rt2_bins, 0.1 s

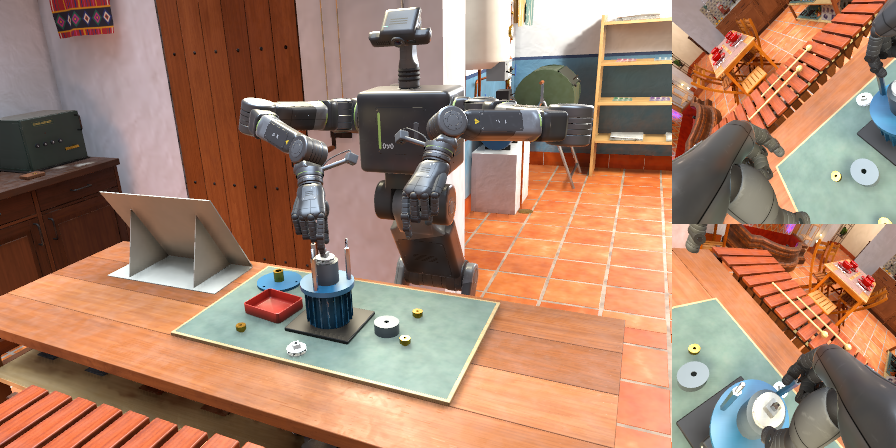R 563 3 1057, -4 9 -99, 93 37 0, 34, tips 15 13 124, 15 81 125, 6 44 74, -10 40 66, -21 39 60. L 534 223 1113, 0 0 -100, -99 15 0, 47, tips 15 -4 124, 15 -88 126, 6 -44 74, -10 -40 66, -21 -39 60. Base. Camera 1572 613 1519, -82 -47 -33, -47 88 -7

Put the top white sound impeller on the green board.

0 128 128 123 128 128 128 165 128 128 128 128 128 128 128 128 128 128 128 128 128 128 128 128 128 128 128 128 128 130 128 128 128 128 128 128 128 128 128 128 128 128 128 128 128 128 128 128
